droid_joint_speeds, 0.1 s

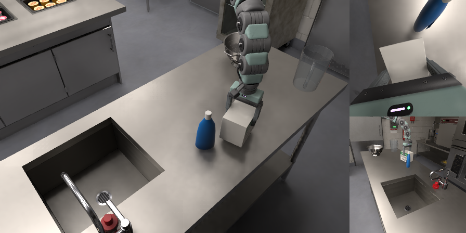R joints -10 29 -24 -6 -1 -22 40, 537 434 1031, -1 -1 -100, 33 -94 1, 99. Torso joints 525. Base. Camera 1213 884 1822, -43 -55 -72, -79 61 0

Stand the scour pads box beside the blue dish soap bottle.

[-0.10, -0.06, 0.09, 0.03, -0.13, 0.01, -0.03, 0.14, 0.000, 0.000, 0.000, 0.00]
